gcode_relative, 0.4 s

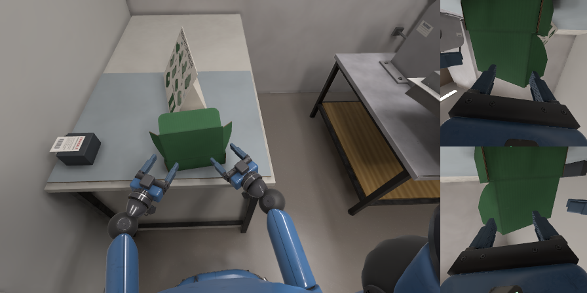R 505 -72 165, 86 51 -6, -52 85 -11, 77. L 495 129 166, 89 -45 -6, 46 88 12, 72. Base. Camera 102 -9 763, 59 -7 -80, -12 -99 0

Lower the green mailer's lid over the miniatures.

T1 G91 G1 X36.8 Y-25.5 Z-15.9 A3.5 B-1.7 C7.0 S72.5
T2 G91 G1 X34.7 Y25.9 Z-17.4 A-4.1 B-1.5 C-6.1 S71.5
